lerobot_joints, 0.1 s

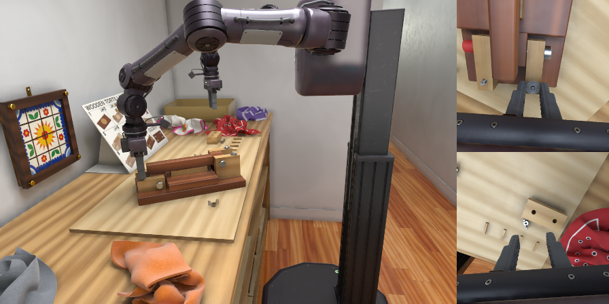R joints 119 54 -131 97 -71 15 -78, 496 -333 1009, 0 0 -100, 47 -88 0, 38. L joints 97 27 -126 65 -62 19 -22, 597 251 916, 0 0 -100, -46 89 0, 19. Torso joints 797. Base. Camera 175 1091 1279, 17 -93 -32, -99 -16 -4
{"right_j1.pos": 118.8, "right_j2.pos": 53.5, "right_j3.pos": -131.2, "right_j4.pos": 96.8, "right_j5.pos": -70.7, "right_j6.pos": 14.6, "right_j7.pos": -78.3, "right_grip.pos": 35, "left_j1.pos": 96.7, "left_j2.pos": 27.2, "left_j3.pos": -126.0, "left_j4.pos": 64.6, "left_j5.pos": -61.8, "left_j6.pos": 19.0, "left_j7.pos": -22.1, "left_grip.pos": 18, "t1.pos": 797.3, "forward.pos": 0.0, "left.pos": 0.0, "turn_left.pos": 0.0}

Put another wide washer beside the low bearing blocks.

{"right_j1.pos": 118.8, "right_j2.pos": 53.5, "right_j3.pos": -131.2, "right_j4.pos": 96.7, "right_j5.pos": -70.7, "right_j6.pos": 14.6, "right_j7.pos": -78.3, "right_grip.pos": 35, "left_j1.pos": 96.2, "left_j2.pos": 26.9, "left_j3.pos": -126.0, "left_j4.pos": 64.1, "left_j5.pos": -61.6, "left_j6.pos": 19.0, "left_j7.pos": -22.2, "left_grip.pos": 34, "t1.pos": 797.3, "forward.pos": -0.1, "left.pos": -0.1, "turn_left.pos": 0.0}
